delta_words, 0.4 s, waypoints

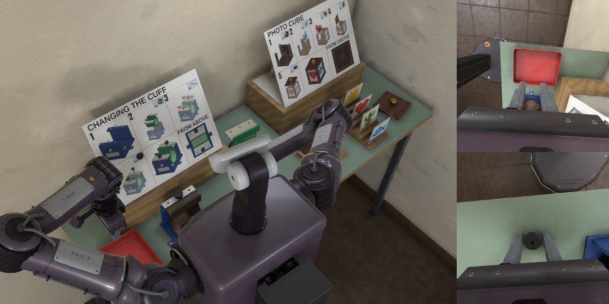R 99 1560 991, 1 100 0, -78 1 -63, 36. L -296 1287 773, 0 100 0, -63 0 77, 26. Base. Camera 1572, 2 77 64, 100 -2 0

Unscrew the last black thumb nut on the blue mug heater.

R left 1 up 5 near 1 L right 0 B500500500
